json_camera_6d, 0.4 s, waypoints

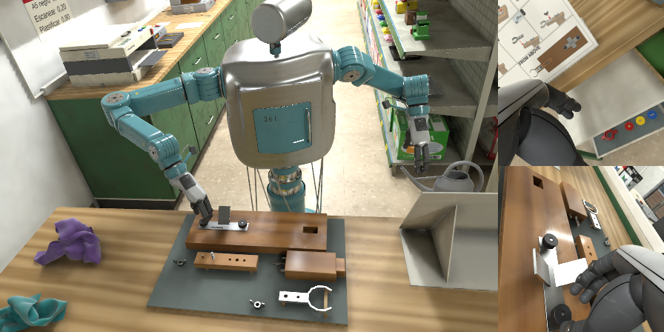R -139 142 1088, 13 81 58, 61 39 -69, 32, tips 13 23 124, 24 70 125, 6 71 125. L 523 -27 1184, 12 73 68, -6 -68 73, 96, tips 15 12 123, 21 -106 124, 4 -106 125. Base. Camera 812, -13 -81 -58
{"right": {"position": [-0.139, 0.142, 1.088], "rotation": [0.782, -0.440, 0.441, 0.609, 0.395, -0.687], "gripper": 0.032, "thumb": [0.013, 0.023, 0.124], "index": [0.024, 0.070, 0.125], "middle": [0.006, 0.071, 0.125]}, "left": {"position": [0.523, -0.027, 1.184], "rotation": [-0.991, 0.127, 0.035, -0.061, -0.676, 0.734], "gripper": 0.096, "thumb": [0.015, 0.012, 0.123], "index": [0.021, -0.106, 0.124], "middle": [0.004, -0.106, 0.125]}, "base": [0.000, 0.000, 0.000]}

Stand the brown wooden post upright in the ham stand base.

{"right": {"position": [-0.097, 0.123, 1.030], "rotation": [0.890, -0.350, 0.291, 0.437, 0.476, -0.764], "gripper": 0.013, "thumb": [0.016, 0.036, 0.123], "index": [0.023, 0.062, 0.124], "middle": [0.006, 0.062, 0.124]}, "left": {"position": [0.523, -0.028, 1.184], "rotation": [-0.991, 0.127, 0.035, -0.061, -0.676, 0.735], "gripper": 0.096, "thumb": [0.015, 0.012, 0.123], "index": [0.021, -0.106, 0.124], "middle": [0.004, -0.106, 0.125]}, "base": [0.000, 0.000, 0.000]}
